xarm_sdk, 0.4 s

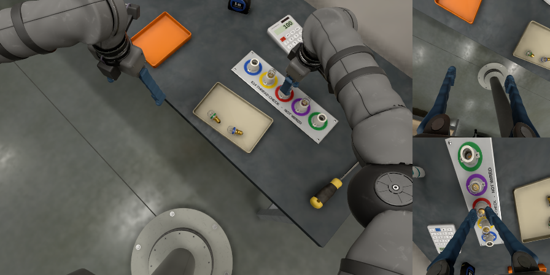R 706 -56 859, 5 1 -100, -94 35 -4, 20. L 469 292 953, 0 0 -100, 0 -100 0, 124. Camera 283 3 1531, 25 12 -96, 45 -89 0
right.set_servo_cartesian([705.7, -55.8, 858.6, -177.7, 1.5, -110.5])
right.set_gripper_position(140)
left.set_servo_cartesian([469.0, 291.6, 953.1, 180.0, 0.0, 0.0])
left.set_gripper_position(850)

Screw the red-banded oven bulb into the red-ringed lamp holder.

right.set_servo_cartesian([705.7, -55.8, 858.6, -177.7, 1.4, -110.6])
right.set_gripper_position(230)
left.set_servo_cartesian([469.0, 291.7, 953.0, 180.0, 0.0, 0.1])
